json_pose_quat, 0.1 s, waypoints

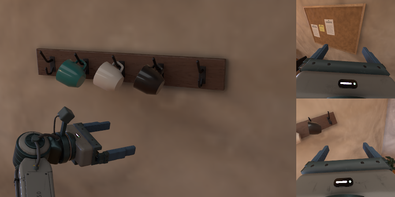R 437 -567 1567, 83 -55 -8, -55 -81 -21, 110. L 325 516 1611, 91 41 -7, 41 -91 -6, 110. Camera -342 -954 1917, 89 35 -28, 36 -93 -1
{"right": {"position": [0.437, -0.567, 1.567], "rotation": [0.123, 0.677, -0.284, 0.667], "gripper": 0.110}, "left": {"position": [0.325, 0.516, 1.611], "rotation": [0.161, -0.720, -0.133, -0.662], "gripper": 0.110}}

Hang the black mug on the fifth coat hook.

{"right": {"position": [0.461, -0.562, 1.563], "rotation": [-0.011, 0.641, -0.339, 0.688]}}
